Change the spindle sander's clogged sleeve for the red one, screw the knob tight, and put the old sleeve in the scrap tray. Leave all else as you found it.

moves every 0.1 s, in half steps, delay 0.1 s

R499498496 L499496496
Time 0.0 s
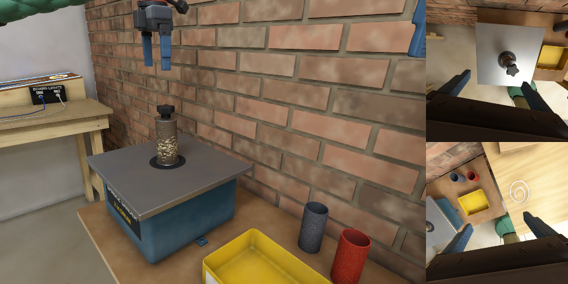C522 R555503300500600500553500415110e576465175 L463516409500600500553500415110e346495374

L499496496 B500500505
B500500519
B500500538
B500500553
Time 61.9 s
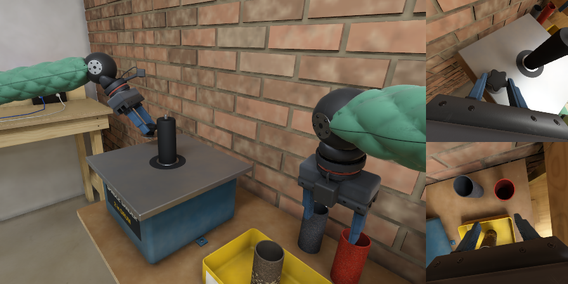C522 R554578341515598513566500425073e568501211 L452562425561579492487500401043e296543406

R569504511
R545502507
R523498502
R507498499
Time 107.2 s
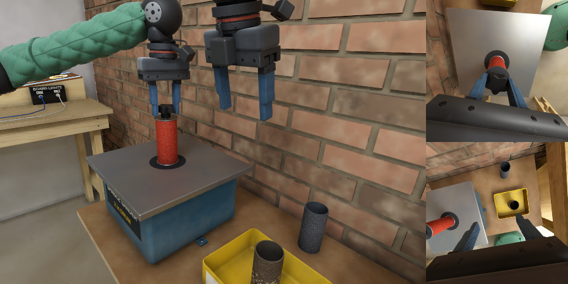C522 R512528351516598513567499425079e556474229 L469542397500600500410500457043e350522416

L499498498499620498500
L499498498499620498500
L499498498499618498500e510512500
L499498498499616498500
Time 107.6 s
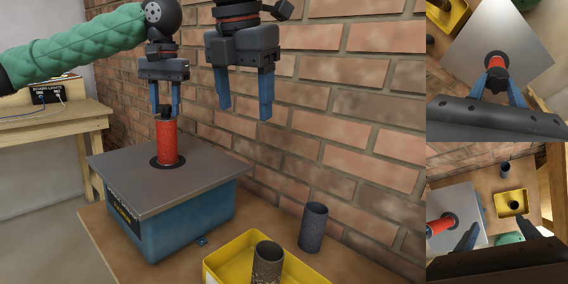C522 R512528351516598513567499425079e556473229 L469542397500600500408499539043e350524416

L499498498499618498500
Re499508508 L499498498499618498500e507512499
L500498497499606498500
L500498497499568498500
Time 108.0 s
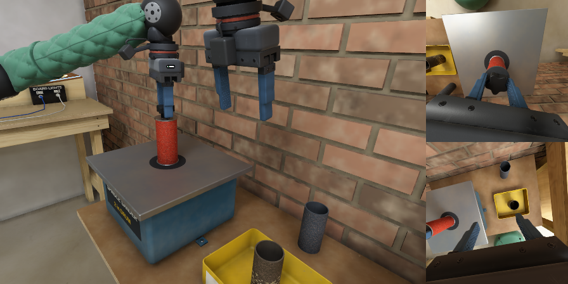C522 R512528351516598513567499425079e556473229 L469542397500600501466499594043e351525416

L500498497499526498500
hold
hold
L500498497499500498511
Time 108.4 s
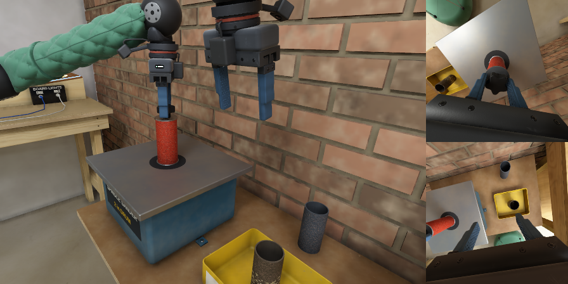C522 R512528351516598513567499425079e556473229 L469542397500600501496499600043e351525416

hold
hold
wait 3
L497496497500490500500
L497496497500450500500
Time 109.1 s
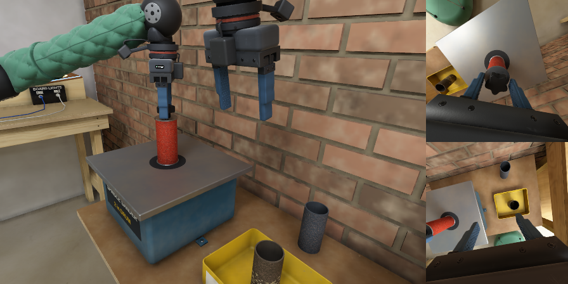C522 R512528351516598513567499425079e556473229 L469542397500600500496500600054e351525416

L499496496500410500500e507500499
L500496497500388500500
L500496497500386500500e507494499
L500496497500386500500
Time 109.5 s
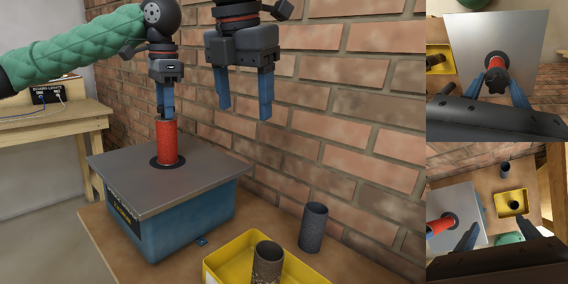C522 R512528351516598513567499425079e556473229 L469542397500600500446500584054e350525416

L499496498500386500500
L500496497500388500500
L500496497500386500500e507496499
L500498497498386501500
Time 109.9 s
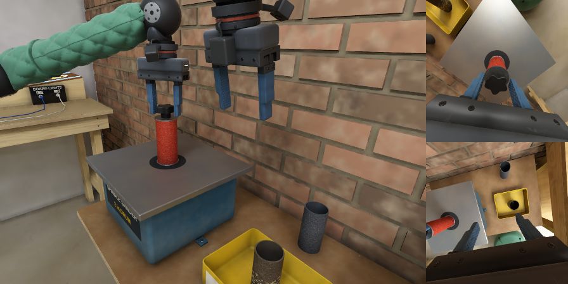C522 R512528351516598513567499425079e556473229 L469542397500600500402500519054e350524416

L499496498498384501500
L500496497500386500500e510496500
L499496496500386500500
L499496496500384500500
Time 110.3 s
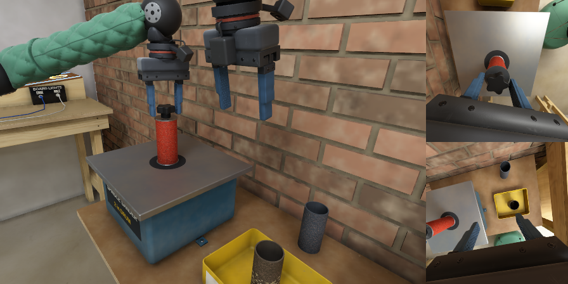C522 R512528351516598513567499425079e556473229 L469542397500600500418500442054e350522416

L500498497500386500500e507498499
L502496499500386500500
L499496498500384500500
L497496497498384501500e507494499
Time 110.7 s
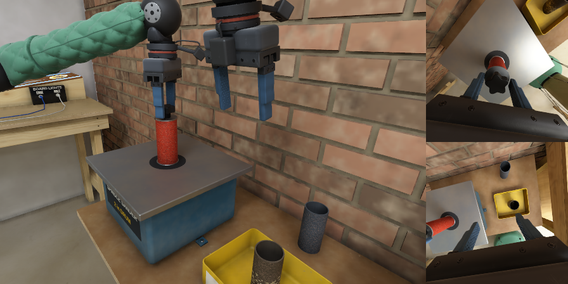C522 R512528351516598513567499425079e556473229 L469542397500600500476500403054e349520416

L499496496498386501500
L500496497500384500500
L500498497500386500500
L499498498500386500500e507494499
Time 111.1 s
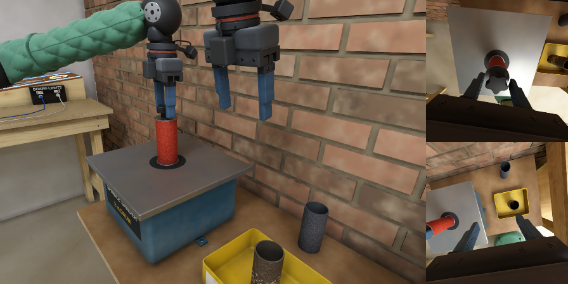C522 R512528351516598513567499425079e556473229 L469542397500600500562500422054e349519416

L499498498500386500500
L500496497500386500500
L500498497500388500500e507496499
L500496497500414500500
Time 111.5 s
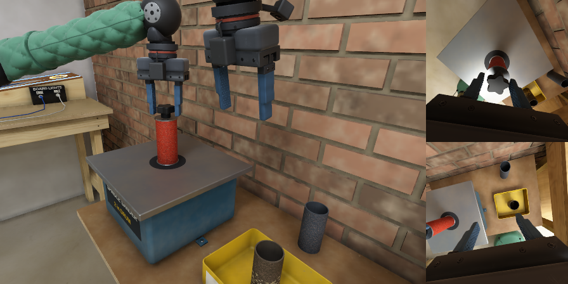C522 R512528351516598513567499425079e556473229 L469542397500600500600500491054e348517416

L499496498500446500477
L499496496500474500500
hold
L499496496
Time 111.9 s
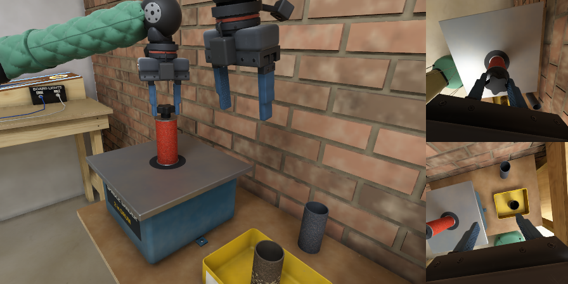C522 R512528351516598513567499425079e556473229 L469542397500600500594500535043e348516416

L499496496500506500500
L499496496500540500500
L499496496500584500500
L499496496500610500500e511514501
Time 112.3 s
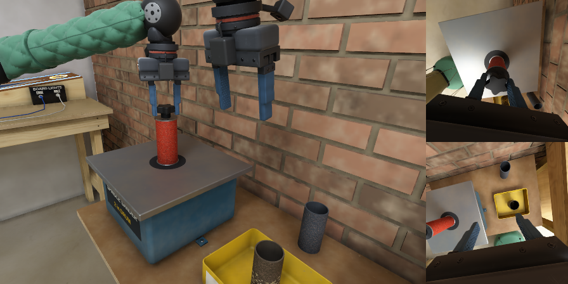C522 R512528351516598513567499425079e556473229 L469542397500600500596500526043e348516416

L499496496500616500500
L499496496500616500500
L497496497500618500500e508516501
L497496497500616500500
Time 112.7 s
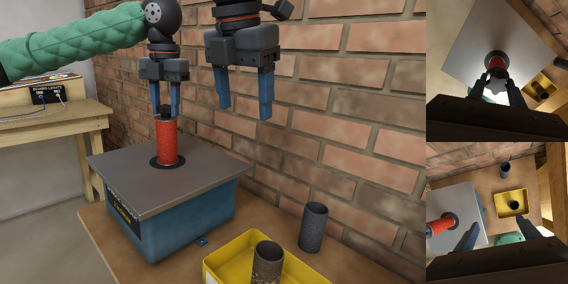C522 R512528351516598513567499425079e556473229 L469542397500600500587500450043e349518416

L497496497502618499500e510508500
L497496497500616497500
L497496497499616498500
L497496497500616500500e508514501
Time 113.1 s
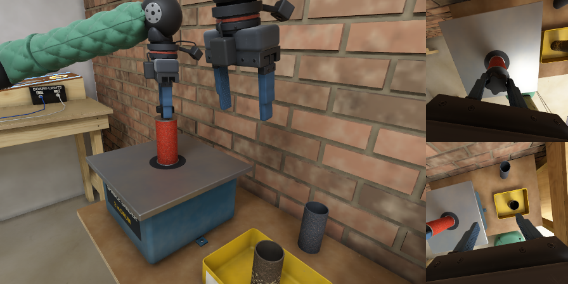C522 R512528351516598513567499425079e556473229 L469542397500600500524500403043e349519416

L497496497499616498500
L497496497499618498500
L497496497499618498500e513514500
L497496497499616498500
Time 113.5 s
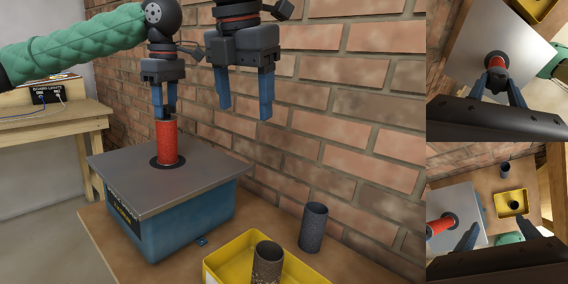C522 R512528351516598513567499425079e556473229 L469542397500600500446500416043e349521416

L499496498499616498500
L499496498499618498500e510510500
L499496498499614498500
L499496498499614498500e510506500
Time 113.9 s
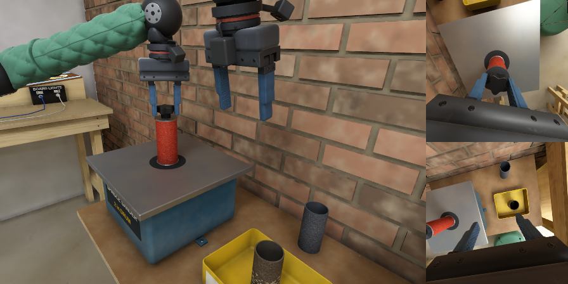C522 R512528351516598513567499425079e556473229 L469542397500600500402500482043e350523416

L499496498499602498500e497478500
L500496497499584498500e490446498
L499496498499564498500
L499496498499552498500e502488499
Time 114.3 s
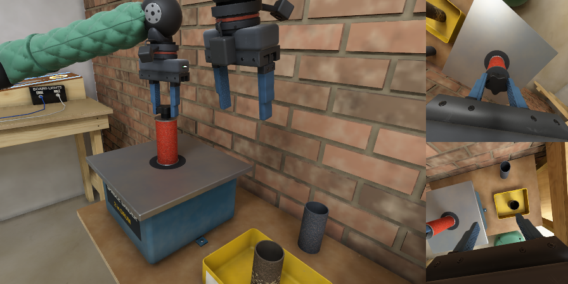C522 R511528351516598513567499425079e556473229 L469542397500600500413500549043e348517416

L499496498499540498500
L500496497499534498500
L500496497499528498500
L500496497499526498500
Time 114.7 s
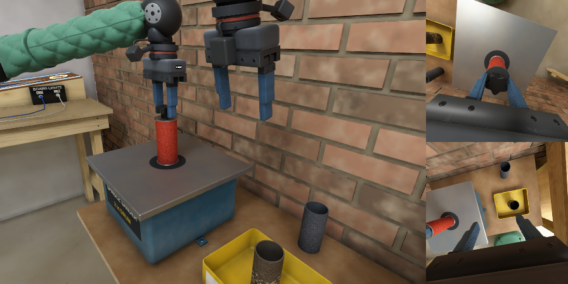C522 R512528351516598513567499425079e556473229 L469542397500600500431500572043e348515416

hold
hold
hold
L500496497500506500518
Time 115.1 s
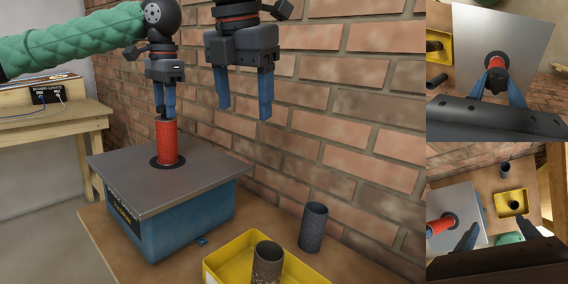C522 R511528351516598513567499425079e556473229 L469542397500600500438500578043e348516416

hold
hold
hold
L497486497
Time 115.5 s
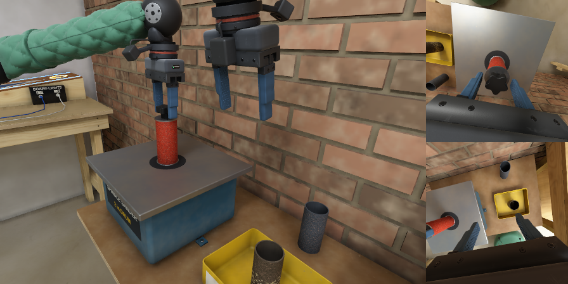C522 R512528351516598513567499425079e556473229 L469542397500600500439500579061e348516416

L499466498
L496442501500500500508e509458495
L491420508e496434493
L473418524502500499505e484444493
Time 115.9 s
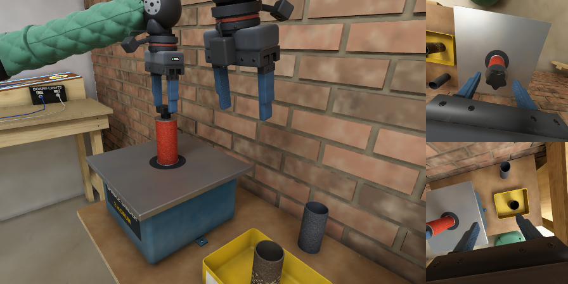C522 R512528351516598513567499425079e556473229 L469537397500600499440500580069e348512415

L454432548e465470495
L440456565500500500505e451484497
L439466568e451490497
L448474556e465498498
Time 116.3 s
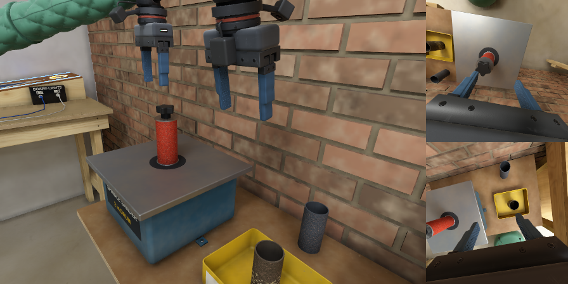C522 R512528351516598513567499425079e556473229 L461524406500600500440500580079e339502414

L464480538e480500498
L480486519
L492492506
hold
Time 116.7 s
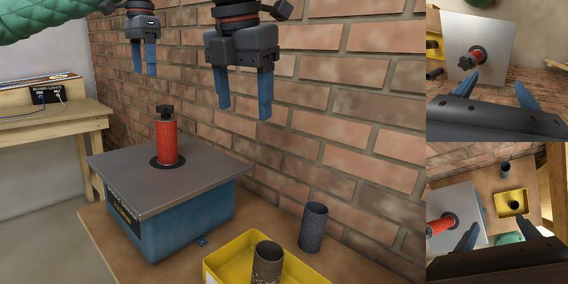C522 R511528351516598513567499425079e556473229 L453520415500600500440501580079e332501413

hold
hold
hold
hold
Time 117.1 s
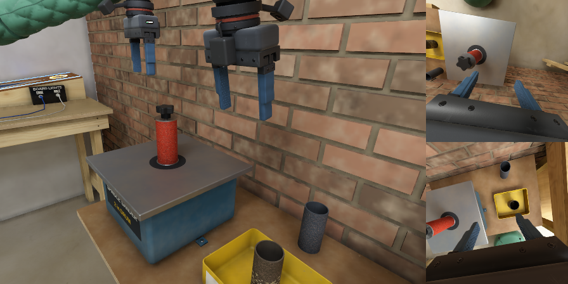C522 R512528351516598513567499425079e556473229 L452520416500600500440500580079e331501413

hold
hold
hold
hold
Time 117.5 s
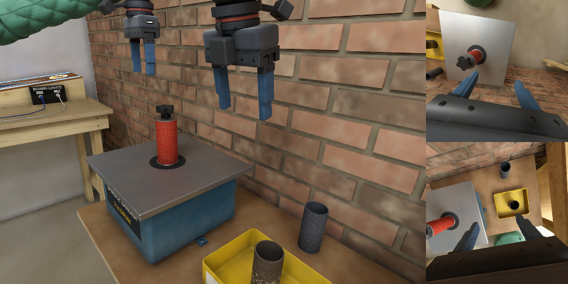C522 R511528351516598513567499425079e556473229 L452520416500600500440500580079e331501413

hold
hold
hold
hold
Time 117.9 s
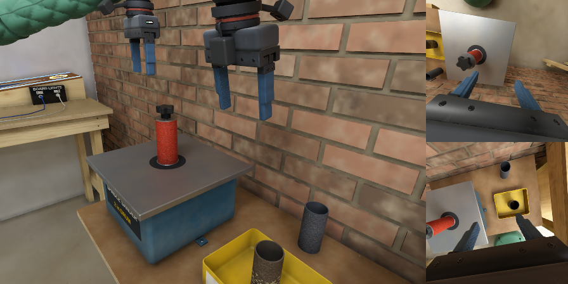C522 R512528351516598513567499425079e556473229 L452520416500600500440500580079e331501413

done
